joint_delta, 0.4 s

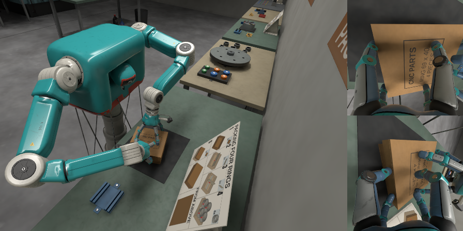R joints 23 62 -35 115 100 -68 -18, 337 -211 77, -13 68 -73, 59 64 49, 66, tips 0 -44 123, 35 0 122, 0 35 122, -45 0 123. L joints 92 8 -94 95 -99 59 74, 310 -111 68, 3 -19 -98, 83 -54 13, 126, tips 0 72 124, 73 0 123, 0 -72 124, -72 0 123. Torso joints 481. Base. Camera 608 -690 766, -23 72 -65, 92 38 9

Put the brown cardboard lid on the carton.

R495484490488493508489497t500505500i503500501m500502501r505500500 L487493493487487484495490t500500500i482500505m500511503r500500500 B500500500
